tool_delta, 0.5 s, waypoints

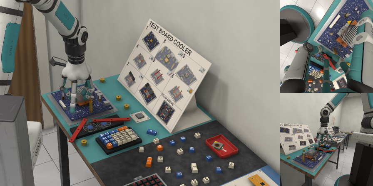R -191 977 1433, 1 100 1, 97 -1 25, 36, tips 0 -25 147, 111 -36 131, 16 22 147, -15 22 147, -113 -36 129. Base. Camera 1085, 2 56 83, 100 -4 0

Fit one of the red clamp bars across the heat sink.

R382463517501498551479t500513495i500500500m491488495r508489495l502500502 B500500500
